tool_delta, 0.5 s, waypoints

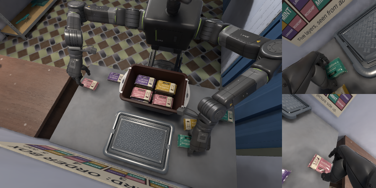R -339 597 379, 2 100 5, -36 5 -93, 38, tips 15 10 125, 15 83 125, 6 43 74, -10 41 66, -21 39 59. L 203 642 46, 0 100 0, 19 0 98, 45, tips 15 -6 125, 15 -88 126, 7 -44 74, -10 -40 66, -21 -39 60. Base. Camera 666, -3 90 42, 100 4 0

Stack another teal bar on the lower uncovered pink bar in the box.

R500500500500500500501t500500500i500499500m500500500r500500500l500500500 L500501501500500500476t501485499i501517499m500500498r500500498l500499498 B500500500
